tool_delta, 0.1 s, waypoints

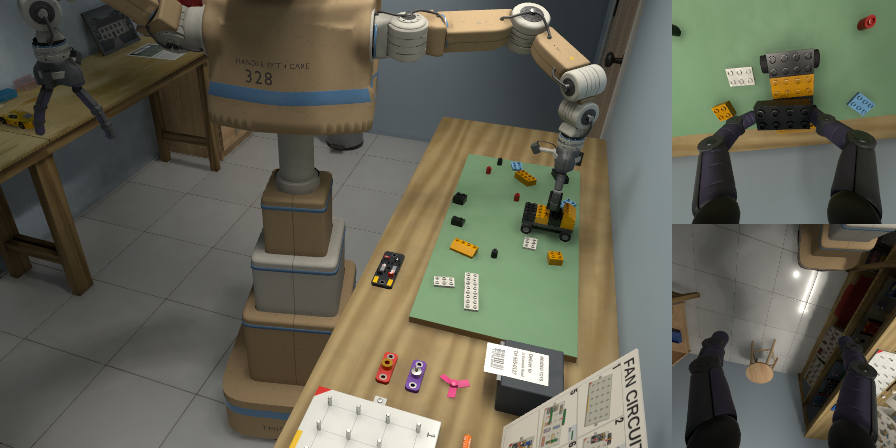R -523 488 1038, 0 100 0, 99 0 -12, 126, tips 0 -74 146, 0 74 147. L 563 765 1230, 0 100 0, 42 0 91, 56, tips 0 36 146, 0 -37 146. Base. Camera 892, 0 57 82, 100 0 0

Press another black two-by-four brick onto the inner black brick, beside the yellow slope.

R500499500500500500500 L492516505500499494486t500467489i500547481 B500500500
